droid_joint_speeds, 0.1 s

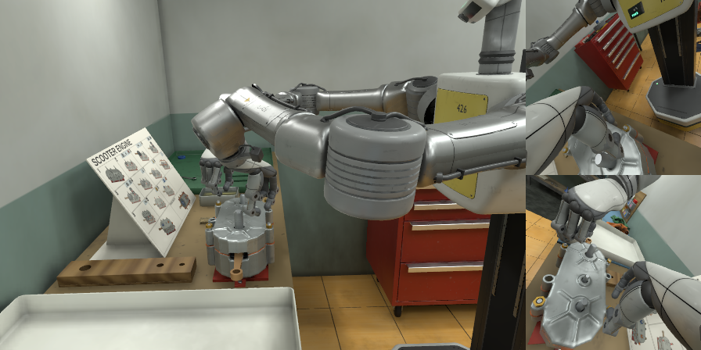R joints 75 52 -65 104 87 -56 2, 670 -72 922, 0 0 -100, 42 91 0, 9, tips 17 32 122, 19 69 124, 7 47 80, -11 43 71. L joints 79 50 -63 101 122 -77 -59, 566 73 926, 0 0 -100, 57 82 0, 9, tips 17 -33 122, 18 -69 123, 7 -47 80, -11 -43 71. Torso joints 622. Base. Camera 546 822 1243, 2 -96 -30, -100 -1 -4

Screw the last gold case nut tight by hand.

[0.02, -0.03, 0.14, -0.11, 0.49, -0.19, -0.77, 0.91, 0.000, 0.000, 0.000, 0.000, 0.000, 0.000, 0.000, 0.000, 0.000, 0.000, 0.000, 0.000, 0.01, 0.16, -0.01, 0.17, -0.19, 0.38, 0.65, 0.92, 0.000, 0.000, 0.000, 0.000, 0.000, 0.000, 0.000, 0.000, 0.000, 0.000, 0.000, 0.000, 0.000, 0.000, 0.000, 0.00]
